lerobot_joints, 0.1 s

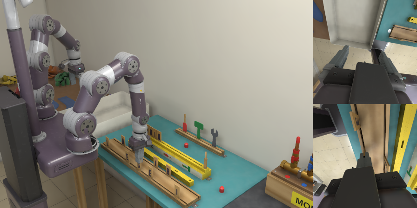R joints -2 32 29 113 3 10 -91, 343 -177 915, -8 1 -100, 100 0 -8, 3. L joints 30 7 6 119 0 48 -30, 333 348 1150, 0 0 -100, 0 -100 0, 94. Torso joints 803. Base. Camera -475 -1314 1860, 58 70 -42, 77 -64 -2
{"right_j1.pos": -2.0, "right_j2.pos": 32.5, "right_j3.pos": 29.4, "right_j4.pos": 113.0, "right_j5.pos": 2.8, "right_j6.pos": 9.9, "right_j7.pos": -90.7, "right_grip.pos": 3, "left_j1.pos": 30.3, "left_j2.pos": 7.3, "left_j3.pos": 6.3, "left_j4.pos": 118.5, "left_j5.pos": 0.1, "left_j6.pos": 47.9, "left_j7.pos": -30.4, "left_grip.pos": 100, "t1.pos": 802.8, "forward.pos": 0.0, "left.pos": 0.0, "turn_left.pos": 0.0}

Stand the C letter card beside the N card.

{"right_j1.pos": -2.0, "right_j2.pos": 31.5, "right_j3.pos": 29.0, "right_j4.pos": 113.5, "right_j5.pos": 2.6, "right_j6.pos": 10.8, "right_j7.pos": -90.4, "right_grip.pos": 0, "left_j1.pos": 30.3, "left_j2.pos": 7.3, "left_j3.pos": 6.4, "left_j4.pos": 118.5, "left_j5.pos": 0.1, "left_j6.pos": 47.9, "left_j7.pos": -30.4, "left_grip.pos": 100, "t1.pos": 802.9, "forward.pos": -0.2, "left.pos": 0.2, "turn_left.pos": 0.0}
